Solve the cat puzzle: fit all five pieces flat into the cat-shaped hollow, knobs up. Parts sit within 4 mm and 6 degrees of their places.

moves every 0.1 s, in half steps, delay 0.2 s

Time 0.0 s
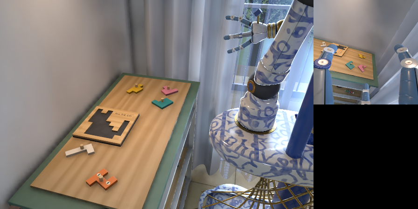C534 R574597516406519527531524592142t500418647i571541647m429541647e607540438

hold
Rt500506500i495497500m505497500
R496500502t500512500i490494500m510494500
Ri490494500m510494500
Rt500509499i491495499m509495499
Rt500506500i491495500m509495500
Rt500506500i490495500m510495500
Rt500506500i490494500m510494500
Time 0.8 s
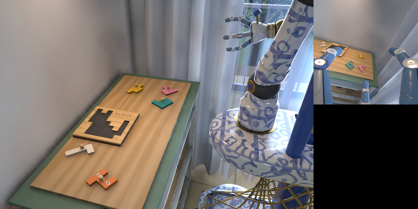C534 R573597517406519527531524592117t500433646i557533647m443533647e607540438

Rt500507500i490494500m510494500
Rt500507500i490494500m510494500 B500501500
Rt500508500i490494500m510494500 B503509500
Rt500508500i490494500m510494500 B509522500
Rt500509500i490494500m510494500 B515536500
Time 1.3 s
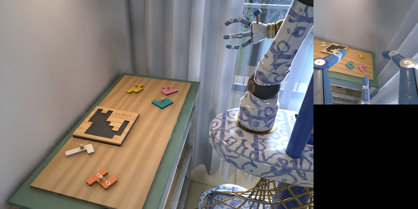C534 R573597516405519527531524592088t500443647i543525647m457525647e606540437

Rt500509500i489494500m511494500 B518544500
Rt500509500i489494500m511494500 B518545500
Rt500512500i489494500m511494500 B516540500
Rt500512500i489494500m511494500 B511529500
Rt500512500i495497500m505497500 B506514500
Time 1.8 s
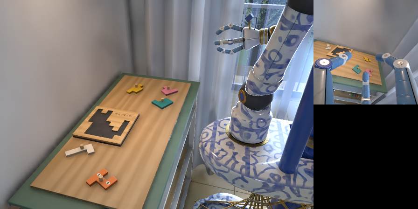C534 R558597497406519527531524592056t500457647i528516647m472516647e592540418

Rt500512500i495497500m505497500
Rt500512500i497498500m503498500
Rt500503499i495497498m505497498
Rt500511496i483490492m517490492
Rt500504500i499500500m501500500
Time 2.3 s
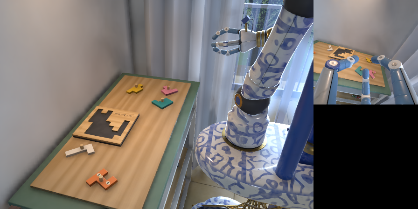C534 R556597494406519527531524592032t500474647i520511647m480511647e590540415

Rt500508498i493496497m507496497
Rt500497502i508505504m492505504
Rt500499501i506503502m494503502
hold
hold
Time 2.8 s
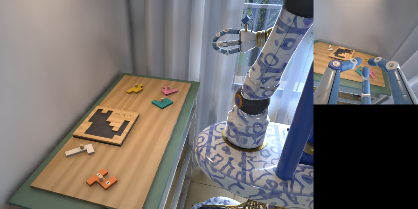C534 R556597494406519527531524592025t500478646i517510646m483510646e590540415

R498506504498498496500
R496524517494496484500
R489548533489492469500
R485572550485488453500
R482592568486482439500
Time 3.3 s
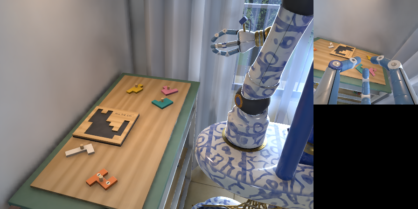C534 R555603497408531523530524592028t500478646i519511646m481511646e589538421

R478606583489478429500
R469612595495474424500
R454612607505470427500e439516620
R433610615516466434500e439528618
R409604613523464448500e439540612
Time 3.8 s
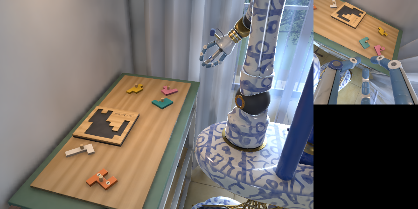C534 R550632519441581500521515597028t500478646i519511646m481511646e576539451

R383594604528466461500e435546599
R372582585530470475500e440550582
R376568564527474487500e450546563
R394550542522480496500e462540546
R422532526516486500500e475526529
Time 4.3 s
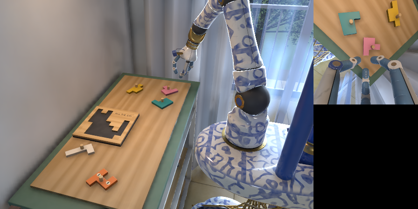C534 R519658546470595506489490599028t500478646i519511646m481511646e559552477

R459516512510494501500e489512513
R486506503
hold
hold
hold
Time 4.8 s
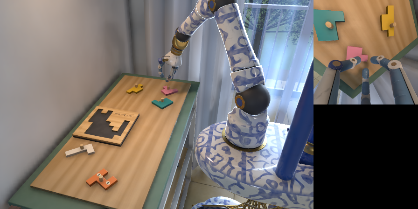C534 R511662549470595510485484598028t500478646i519511646m481511646e556555482

R506504497
R512510495
R513522493
R511534493t500502500i498499500m502499500
R508546495t500502499i497499499m503499499
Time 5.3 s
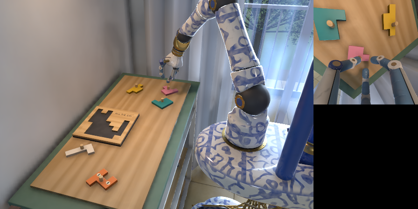C534 R513664548470595511485484598028t500478646i519511646m481511646e557555482

R504550498t500506498i493496497m507496497
R502538500t500504500i497498500m503498500
R502524500t500502500i498498499m502498499
R500510500t500505498i493496497m507496497
R500506500t500499501i502501501m499501501
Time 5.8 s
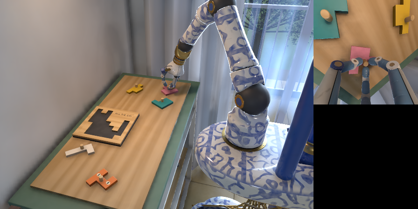C534 R514675547470595511485484598017t500483646i514508645m486508645e556559487

Rt500503499i496498499m504498499
Rt500507497i491495496m509495496
Rt500510495i485492492m514492492
Rt500505498i492496496m507496496
Rt500505498
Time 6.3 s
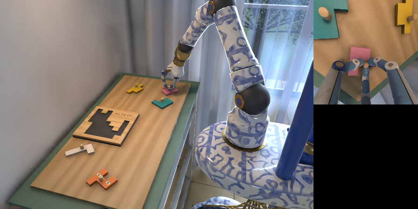C534 R514675547470595511485484598010t500487644i511506644m489506644e556560487

Ri493496496m507496496
R500498500
Rt500506497
Ri492496495
Rm508495495
Ri492495495
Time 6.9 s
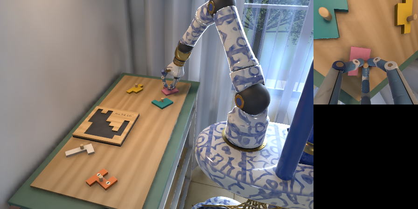C534 R514675547470595511485484598010t500487644i511506644m489506644e556560487

R500496500t500507497i491495495m509495495
R500478500
R498460496
R486442481500504500500t500508496m510494494
R472438463500510500500i490495494
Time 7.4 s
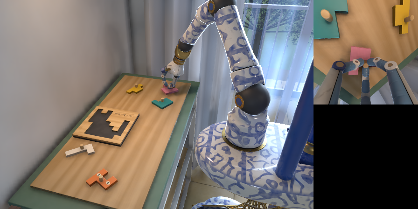C534 R514671547470595511485484598010t500487645i511506644m489506644e557557485

R451454434500516500500t500509495i489494493m511493493
R435478414500522500500
R426492403500524498500i489494494
R426496401500526498500
R426498401500526500500
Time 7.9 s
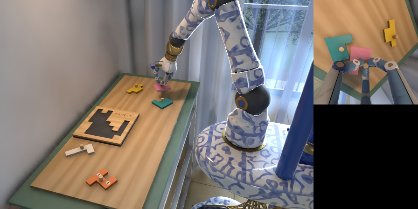C534 R501661529473595516500484599009t500487644i511506643m489506644e550549467

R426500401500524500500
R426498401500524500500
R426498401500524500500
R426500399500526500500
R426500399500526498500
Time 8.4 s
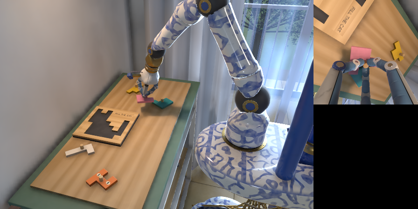C534 R481661504478595522523483596009t500487644i511506644m489506644e539548448

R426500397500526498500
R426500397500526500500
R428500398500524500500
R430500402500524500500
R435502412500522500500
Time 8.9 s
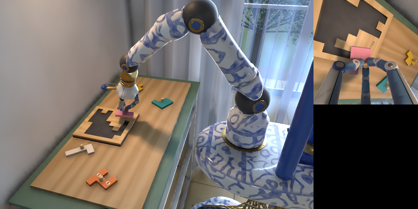C534 R460661475486595528547482586008t500488644i510505643m489506644e527554426

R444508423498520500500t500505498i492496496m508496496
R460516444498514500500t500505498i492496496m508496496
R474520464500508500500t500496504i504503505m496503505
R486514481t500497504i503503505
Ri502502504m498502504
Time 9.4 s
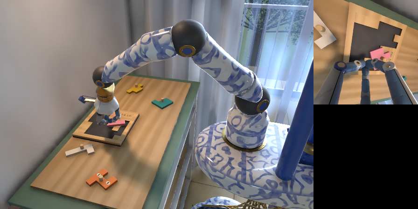C534 R448664460491595530559481579000t500491643i506503643m493503642e519564414

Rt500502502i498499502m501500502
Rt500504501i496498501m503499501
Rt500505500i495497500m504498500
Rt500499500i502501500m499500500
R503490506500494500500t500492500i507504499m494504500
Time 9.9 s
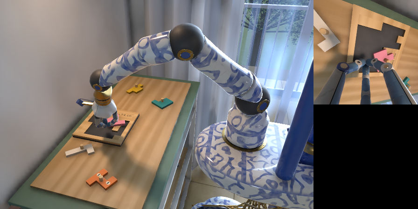C534 R448665459491595530559481579001t500492647i507504648m492505647e519564414

R503478512500488500500t500486500i512507499m489506500
R506478522500478502500m490506500
R509484531500468502500
R514490541500460502500t500498499
R515494547500454502500
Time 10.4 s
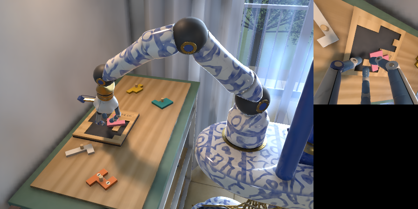C534 R449661464484595527542482589027t500478647i518511647m482510647e522559418

R515496551500450502500
R515498549498450502500
R514498545498456500500
R512500541498460500500
R509500533498468500500
